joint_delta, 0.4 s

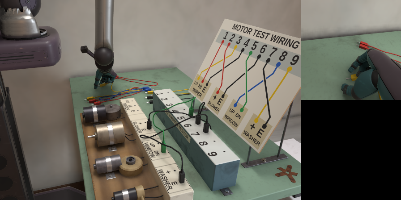R joints -27 69 -6 120 -52 -54 33, 307 250 15, -34 28 -90, 63 77 0, 19, tips 16 22 125, 15 68 126, 6 44 74, -10 40 66, -21 39 60. Torso joints 800. Base. Camera 148 -930 489, 30 85 -43, 94 -33 0

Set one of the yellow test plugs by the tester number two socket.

R510424484522410527544503t498499500i499503501m500500500r500500500l500500500 B500500500
